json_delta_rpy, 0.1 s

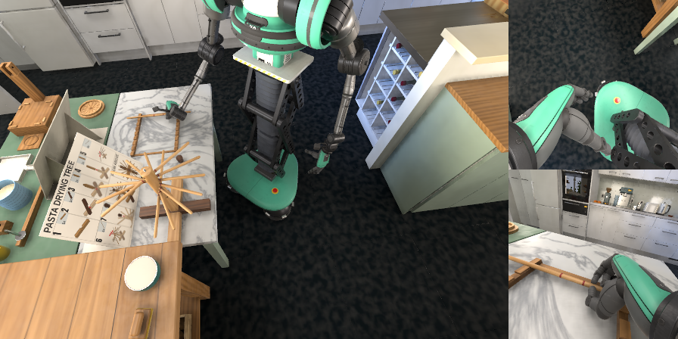R 279 -502 773, 20 -52 -83, -69 -68 26, 0, tips 18 34 107, 19 54 109, 7 44 69, -10 41 61, -22 40 56. L -1 282 657, -5 -69 -72, -48 -62 62, 96, tips 15 12 123, 21 -106 124, 4 -106 125, -13 -107 122, -28 -104 102. Base. Camera 720 513 1718, -40 -35 -85, -62 79 -3

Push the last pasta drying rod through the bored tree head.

{"right": {"position": {"x": -2.1, "y": 2.7, "z": 9.1}}}
